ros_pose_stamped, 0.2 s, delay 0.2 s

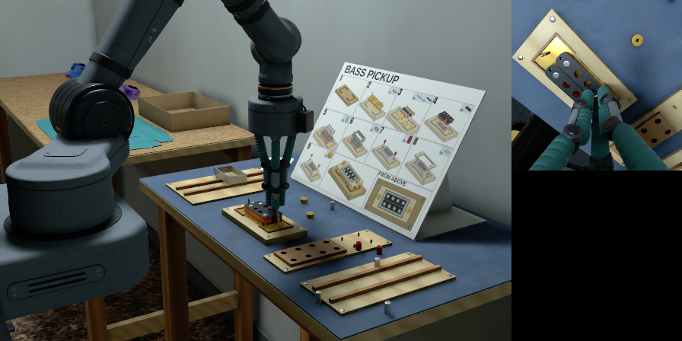R 485 159 59, 0 0 -100, 100 0 0, 8. Base. Camera -104 -839 493, 46 83 -31, 88 -48 -1
pose: {position: {x: 0.4846, y: 0.1592, z: 0.0585}, orientation: {x: 0.707, y: 0.707, z: 0.001, w: 0.000}}
gripper: {position: 0.0078}
base: {forward: 0.0000, left: 0.0000, turn_left: 0.000}

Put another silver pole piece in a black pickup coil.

pose: {position: {x: 0.4843, y: 0.1591, z: 0.0497}, orientation: {x: 0.707, y: 0.707, z: 0.001, w: 0.000}}
gripper: {position: 0.0001}
base: {forward: 0.0000, left: 0.0001, turn_left: 0.000}
